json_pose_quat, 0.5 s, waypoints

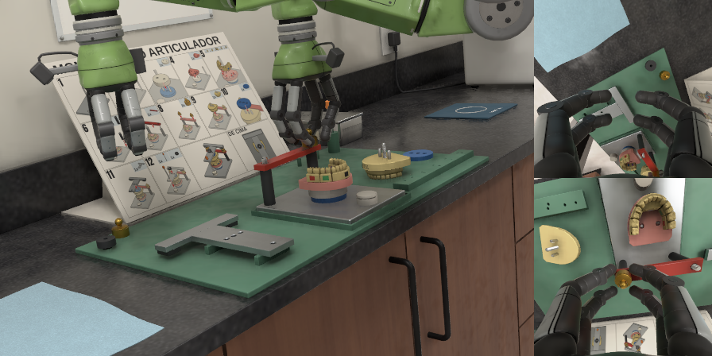R 529 95 103, 0 0 -100, 11 99 0, 17, tips 19 -17 146, 18 16 147, -18 17 146, -18 -16 146. L 569 421 148, 0 0 -100, 88 -48 0, 29, tips 18 23 131, 18 -22 130, -18 -22 131, -18 23 131. Base. Camera -199 929 327, 68 -68 -25, -72 -68 -13
{"right": {"position": [0.529, 0.095, 0.103], "rotation": [0.001, -0.056, -0.998, 0.000], "gripper": 0.017, "thumb": [0.019, -0.017, 0.146], "index": [0.018, 0.016, 0.147], "middle": [-0.018, 0.017, 0.146], "ring": [-0.018, -0.016, 0.146]}, "left": {"position": [0.569, 0.421, 0.148], "rotation": [0.001, 0.859, 0.512, -0.002], "gripper": 0.029, "thumb": [0.018, 0.023, 0.131], "index": [0.018, -0.022, 0.130], "middle": [-0.018, -0.022, 0.131], "ring": [-0.018, 0.023, 0.131]}, "base": [0.000, 0.000, 0.000]}

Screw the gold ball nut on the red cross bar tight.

{"right": {"rotation": [0.002, 0.469, -0.883, 0.000], "index": [0.018, 0.017, 0.146]}, "left": {"thumb": [0.018, 0.022, 0.130], "index": [0.018, -0.022, 0.131], "ring": [-0.018, 0.022, 0.131]}}
